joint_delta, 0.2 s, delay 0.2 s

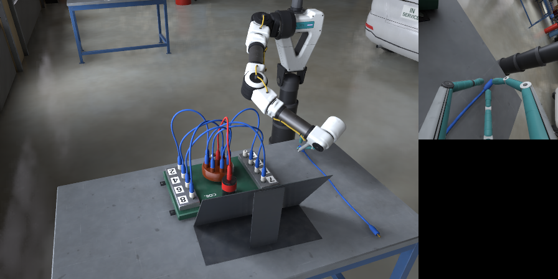R joints 66 26 -90 62 -78 106 99, 401 -106 49, -70 1 -72, -35 87 35, 23, tips 0 -18 200, 16 9 200, -16 9 200. Torso joints 438. Base. Camera 1592 -824 935, -82 19 -54, 23 97 -1

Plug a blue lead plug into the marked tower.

R487472488487482488480500t500501500i500500499m500500500 B500500500
